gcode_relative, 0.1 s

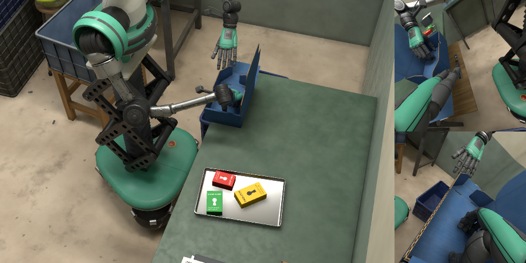R 455 -36 867, 1 0 -100, -2 100 0, 50, tips 15 14 124, 20 79 125, 4 79 125, -12 80 121, -28 82 109. L 322 250 874, -9 6 -99, -27 96 9, 29, tips 56 -104 74, 27 -143 97, 4 -153 102, -16 -144 98, -40 -123 85. Base. Camera 920 -1360 2409, -27 58 -77, 92 39 -3

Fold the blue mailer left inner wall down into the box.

T1 G91 G1 X0.0 Y0.0 Z0.0 A0.0 B0.0 C0.0 S48.7
T1 M100 (thumb) 0.1 1.1 -0.1
T2 G91 G1 X17.3 Y-3.8 Z2.9 A1.4 B-2.5 C-3.6 S29.4
